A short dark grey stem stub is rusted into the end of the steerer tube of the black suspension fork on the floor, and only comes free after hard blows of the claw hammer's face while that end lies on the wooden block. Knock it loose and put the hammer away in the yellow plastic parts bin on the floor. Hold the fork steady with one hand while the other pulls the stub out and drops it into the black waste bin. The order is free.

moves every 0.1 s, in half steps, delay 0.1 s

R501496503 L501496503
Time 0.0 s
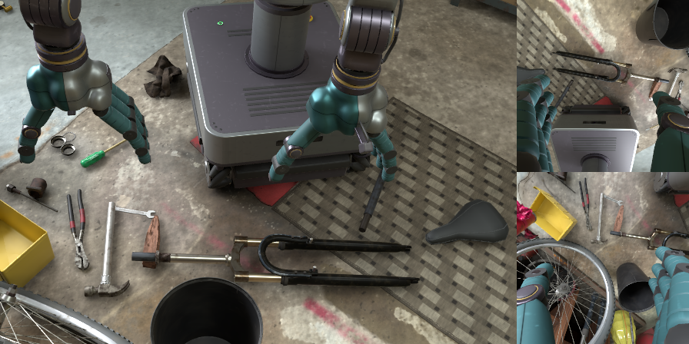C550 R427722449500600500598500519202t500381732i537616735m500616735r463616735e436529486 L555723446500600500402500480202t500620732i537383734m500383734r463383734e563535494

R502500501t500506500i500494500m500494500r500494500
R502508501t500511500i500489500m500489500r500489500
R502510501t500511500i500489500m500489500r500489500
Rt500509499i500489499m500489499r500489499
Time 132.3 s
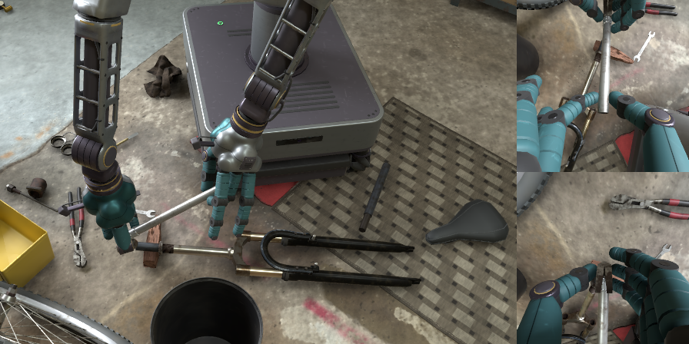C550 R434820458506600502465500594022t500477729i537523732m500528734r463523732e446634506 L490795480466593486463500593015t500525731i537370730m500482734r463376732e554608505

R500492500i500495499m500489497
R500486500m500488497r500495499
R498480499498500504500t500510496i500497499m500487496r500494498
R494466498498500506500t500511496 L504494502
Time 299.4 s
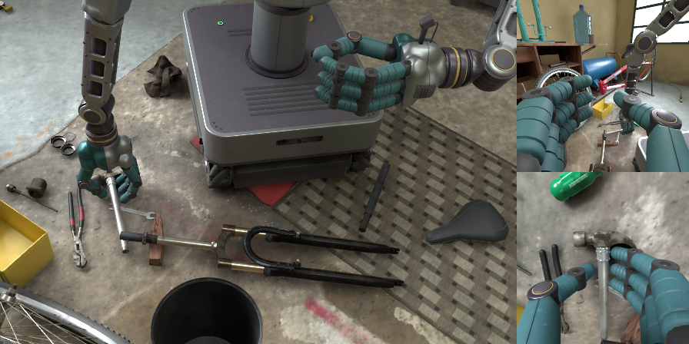C550 R414844515499600499595502531031t500469732i537528734m500529735r463528734e442649525 L549679473400500494494500600042t500537732i537466734m500467734r463466734e674632572

Rt500504500i500496500m500495500r500495500
R499496502i500496500
Rt500504500i500496500m500495500r500495500
Rt500504500i500496500m500495500r500494500
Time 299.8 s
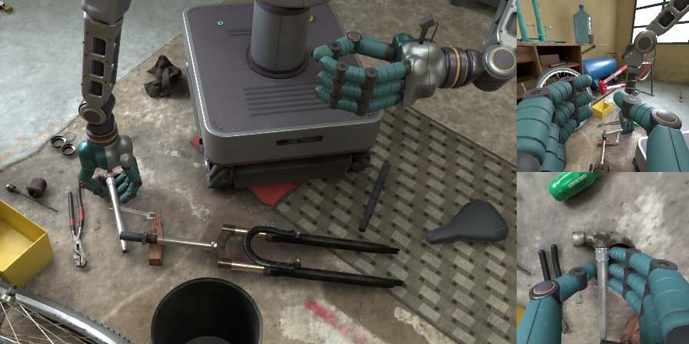C550 R414844516499600499595502531024t500472731i537524734m500524735r463525735e441649525 L549679473400500494494500600042t500537732i537466734m500467734r463466734e674632572

Rt500504500i500496500m500499500r500499500
Rt500504500i500495500m500501500
Rt500503499i500499499m500497499r500497499
Rt500509497i500495498m500492498r500493498
Rt500515493i500491496m500489496r500489496
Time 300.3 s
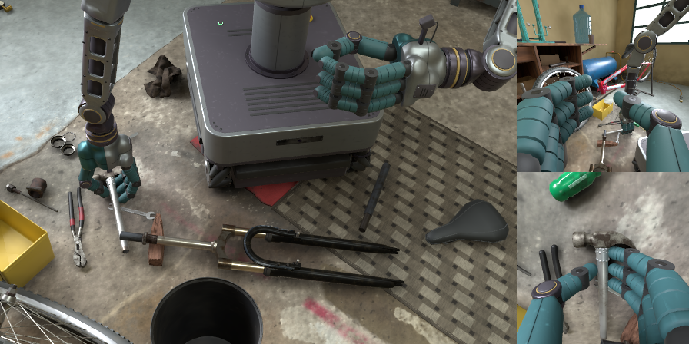C550 R414844516499600499595501531020t500475732i537522735m500523735r463524735e441649525 L549679473400500494494500600042t500537732i537466734m500467734r463466734e674632572

Rt500517492i500490496m500489496r500489496
Rt500517492m500489496r500489496
R500496500499500502500t500517494i500490497
hold
hold
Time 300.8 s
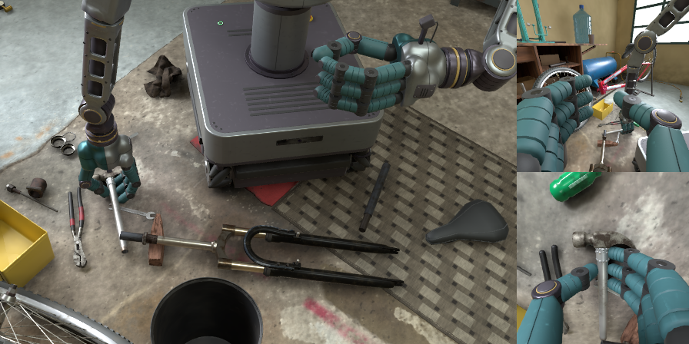C550 R414844516498600499595502531017t500477731i537521734m500521734r463521734e442649525 L549679473400500494494500600042t500537732i537466734m500467734r463466734e674632572

hold
R499494502
R499492502
R500492500
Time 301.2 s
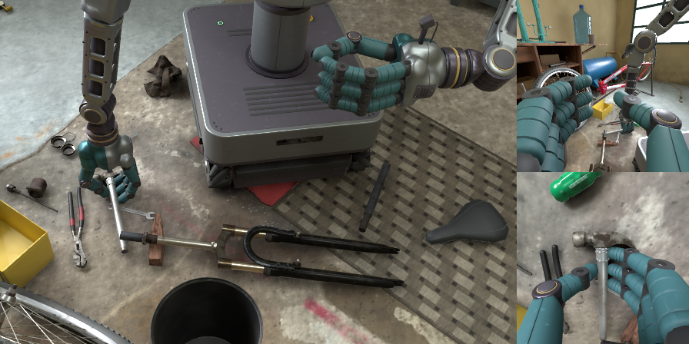C550 R413844516498600499595502531017t500476731i537521734m500521734r463521734e441649525 L549679473400500494494500600042t500537732i537466734m500467734r463466734e674632572

R502490501
R500488500500502500500
R500486500500506500500
R502488501501510498500
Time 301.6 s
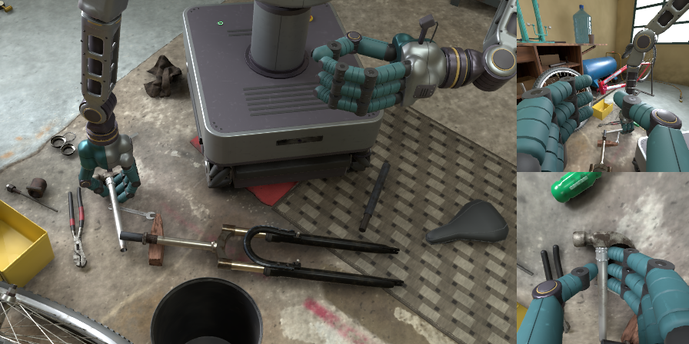C550 R413843516497600499595503530017t500476731i537521734m500521734r463521734e440648525 L549679473400500494494500600042t500537732i537466734m500467734r463466734e674632572

R502488501500512500500
R502488501500512500500
R499488502500514500500
R501490503500514500500
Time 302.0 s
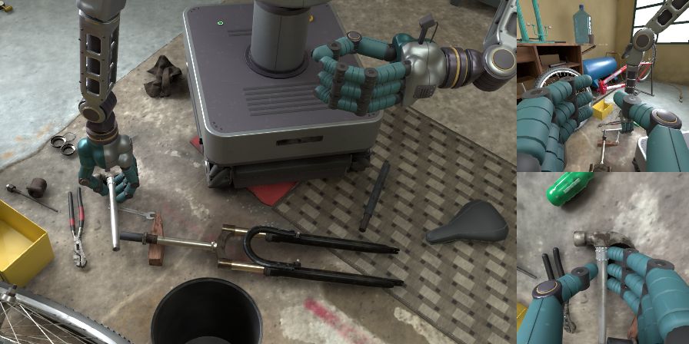C550 R413842515498600499598502522016t500476732i537520734m500521734r463521734e439647524 L549679473400500494494500600042t500537732i537466734m500467734r463466734e674632572

R500486500500512500500
R501486498500510500500
R498486499
R503490503
